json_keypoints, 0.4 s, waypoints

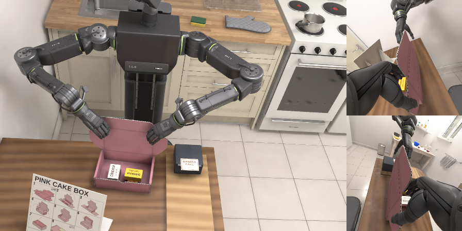R 417 -177 1028, -22 14 -97, 55 84 0, 60, tips 12 3 105, 17 75 105, 3 75 105, -10 76 102, -23 78 91. L 439 59 1028, -24 -9 -97, -38 93 1, 60, tips 13 -3 104, 17 -75 105, 3 -76 105, -11 -76 102, -23 -77 91. Base. Camera 1398 -13 2148, -69 9 -72, 2 99 10
{"right": {"points": [443.4, -194.0, 1144.3, 395.2, -210.5, 1028.6, 439.0, -143.9, 1028.3], "thumb": [12.2, 3.0, 104.6], "index": [17.4, 75.5, 105.3], "middle": [3.4, 75.2, 105.3], "ring": [-10.4, 75.7, 101.9], "little": [-23.3, 77.6, 90.8]}, "left": {"points": [467.8, 69.9, 1144.2, 423.6, 95.6, 1028.5, 453.8, 21.6, 1028.1], "thumb": [12.7, -3.0, 104.4], "index": [17.3, -75.3, 105.3], "middle": [3.0, -75.8, 105.4], "ring": [-10.8, -76.4, 102.4], "little": [-23.2, -77.4, 90.9]}, "base": [0.0, 0.0, 0.000]}

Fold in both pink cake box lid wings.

{"right": {"points": [463.9, -177.1, 1124.2, 421.3, -207.9, 1009.2, 440.1, -130.5, 1009.1], "index": [17.4, 75.1, 105.1], "middle": [3.5, 75.4, 105.3], "ring": [-10.4, 75.8, 101.9], "little": [-23.3, 77.7, 91.1]}, "left": {"points": [485.6, 50.4, 1123.5, 449.6, 88.8, 1008.5, 452.9, 8.9, 1008.6], "thumb": [12.8, -2.9, 104.4], "index": [17.4, -75.4, 105.3], "middle": [3.0, -75.9, 105.4], "ring": [-10.9, -77.0, 102.4], "little": [-23.2, -77.8, 91.0]}, "base": [0.1, 0.1, 0.000]}
